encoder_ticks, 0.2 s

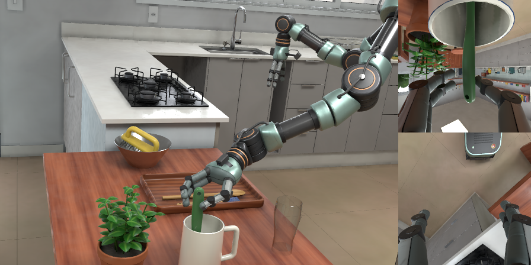R joints 27 0 87 0 -115 -90, 544 -237 293, 0 0 -100, 0 100 0, 126, tips 0 -75 146, 12 74 147, -12 74 147. L joints 5 42 45 -40 -44 15, 380 833 217, 16 92 -35, -98 20 6, 33, tips 0 26 146, 12 -25 147, -12 -24 147. Torso joints 927. Camera -42 1776 721, 39 -86 -31, -89 -44 9
2356,2048,3043,2047,745,1023,126,0,-75,146,12,74,147,-12,74,147,2108,2526,2559,1592,1547,2220,33,0,26,146,12,-25,147,-12,-24,147,927

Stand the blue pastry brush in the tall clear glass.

2355,2049,3045,2048,745,1023,126,0,-75,146,12,74,147,-12,74,147,2052,2540,2652,1642,1495,2197,70,0,44,145,12,-43,147,-12,-43,146,927
